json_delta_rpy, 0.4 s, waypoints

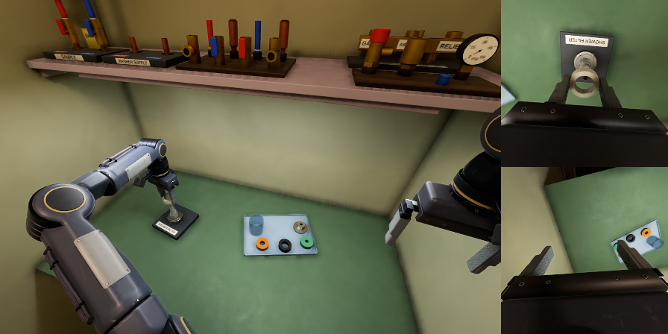R 356 -163 416, 0 0 -100, 0 100 0, 110. L 445 567 155, 0 0 -100, 8 100 0, 48. Base. Camera 51 37 741, 73 33 -60, 41 -91 0

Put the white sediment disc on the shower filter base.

{"right": {"position": {"x": -0.1, "y": 0.2, "z": 0.1}, "rotation": {"roll": 0.0, "pitch": -0.1, "yaw": 0.0}}, "left": {"position": {"x": -1.4, "y": 0.8, "z": -44.0}, "rotation": {"roll": 0.1, "pitch": 0.0, "yaw": 0.0}, "grip": 0.40}, "base": {"forward": 0.1, "left": 0.0, "turn_left": 0.0}}
